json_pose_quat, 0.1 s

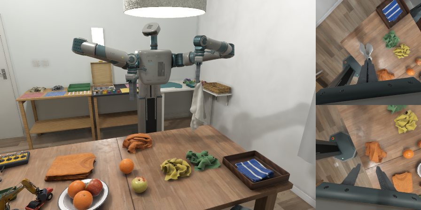R 427 -261 339, 0 0 -100, 87 -50 0, 60. L 546 162 451, 0 0 -100, 86 -50 0, 2. Base. Camera 1710 -489 712, -90 29 -32, 30 95 0
{"right": {"position": [0.427, -0.261, 0.339], "rotation": [0.001, 0.865, 0.501, 0.001], "gripper": 0.060}, "left": {"position": [0.546, 0.162, 0.451], "rotation": [0.000, 0.867, 0.498, -0.002], "gripper": 0.002}, "base": [0.000, 0.000, 0.000]}

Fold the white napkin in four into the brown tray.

{"right": {"position": [0.429, -0.261, 0.338], "rotation": [0.000, 0.865, 0.501, 0.000]}, "left": {"position": [0.549, 0.162, 0.450], "rotation": [-0.001, 0.867, 0.498, -0.003], "gripper": 0.000}, "base": [-0.003, 0.000, -0.001]}
